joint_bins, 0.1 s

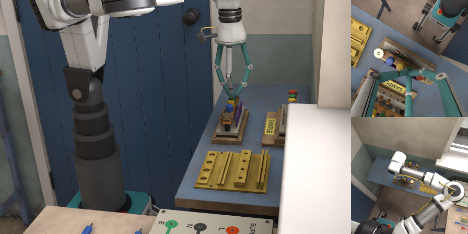R joints 111 42 -103 126 97 -81 -8, 494 -105 100, 1 0 -100, 0 100 0, 0, tips 0 -8 201, 4 2 199, -7 2 200. Torso joints 279. Base. Camera 668 -1287 569, -25 88 -41, 97 25 -7

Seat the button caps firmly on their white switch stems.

128 128 128 128 128 128 128 0 128 130 127 130 129 129 129 129 127 128 128 128 128
